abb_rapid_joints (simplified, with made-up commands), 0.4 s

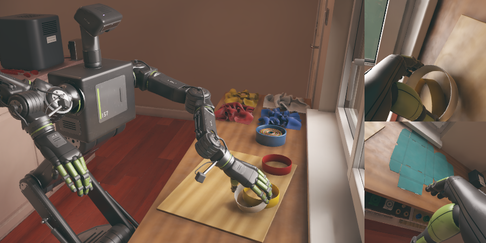R joints 38 136 -42 134 110 -35 15, 301 -412 235, 0 0 -100, 100 0 0, 96, tips 15 -12 123, 21 106 124, 4 106 125, -13 107 122, -28 104 102. L joints 80 -1 -94 58 34 -78 54, 640 13 58, 12 44 -89, -99 12 -7, 96, tips 14 11 123, 21 -109 122, 4 -108 124, -12 -106 122, -28 -103 103. Torso joints 321. Base. Camera 949 -957 728, -46 80 -38, 87 50 -1
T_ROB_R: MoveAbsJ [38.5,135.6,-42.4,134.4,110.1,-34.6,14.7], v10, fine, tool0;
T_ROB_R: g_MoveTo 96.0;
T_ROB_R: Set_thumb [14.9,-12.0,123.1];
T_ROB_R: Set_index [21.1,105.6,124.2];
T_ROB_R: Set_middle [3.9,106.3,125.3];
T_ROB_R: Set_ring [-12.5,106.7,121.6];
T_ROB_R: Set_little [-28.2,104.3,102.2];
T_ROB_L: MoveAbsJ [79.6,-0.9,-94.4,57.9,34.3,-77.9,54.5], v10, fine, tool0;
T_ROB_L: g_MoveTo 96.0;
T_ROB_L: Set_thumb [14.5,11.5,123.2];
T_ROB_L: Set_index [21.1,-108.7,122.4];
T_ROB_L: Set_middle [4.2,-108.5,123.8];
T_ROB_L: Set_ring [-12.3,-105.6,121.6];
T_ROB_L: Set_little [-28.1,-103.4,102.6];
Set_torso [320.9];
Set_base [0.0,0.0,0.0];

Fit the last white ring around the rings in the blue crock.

T_ROB_L: MoveAbsJ [80.1,-0.5,-94.0,58.6,34.6,-78.5,54.2], v20, fine, tool0;
T_ROB_L: g_MoveTo 88.4;
T_ROB_L: Set_thumb [14.7,-14.3,127.0];
T_ROB_L: Set_index [20.4,-94.5,126.0];
T_ROB_L: Set_middle [4.1,-101.3,124.6];
T_ROB_L: Set_ring [-12.3,-101.9,122.5];
T_ROB_L: Set_little [-28.2,-103.1,102.7];
Set_base [-0.1,0.0,0.0];
